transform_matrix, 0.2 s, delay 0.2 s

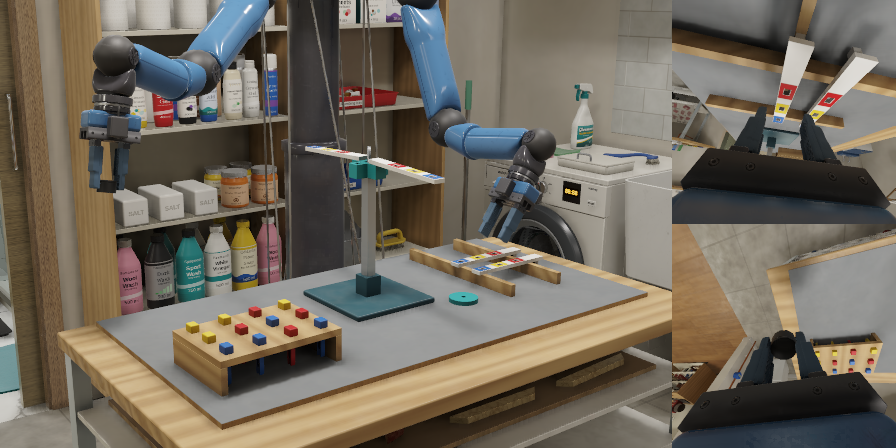R 632 -641 283, 21 -16 -97, -20 96 -20, 33. L 565 185 92, 16 -55 -82, 96 27 0, 48. Base. Camera 2213 -791 612, -91 33 -26, 35 94 0
right matrix: -0.957 -0.202 0.208 0.632 -0.237 0.959 -0.156 -0.641 -0.168 -0.199 -0.966 0.283; gripper: 0.033
left matrix: -0.224 0.962 0.157 0.565 0.786 0.273 -0.554 0.185 -0.576 0.000 -0.817 0.092; gripper: 0.048
base: 0.000 0.000 0.000

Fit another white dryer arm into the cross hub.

right matrix: -0.957 -0.202 0.208 0.632 -0.236 0.959 -0.156 -0.641 -0.168 -0.198 -0.966 0.283; gripper: 0.021
left matrix: -0.214 0.966 0.146 0.564 0.794 0.259 -0.550 0.189 -0.569 -0.002 -0.823 0.079
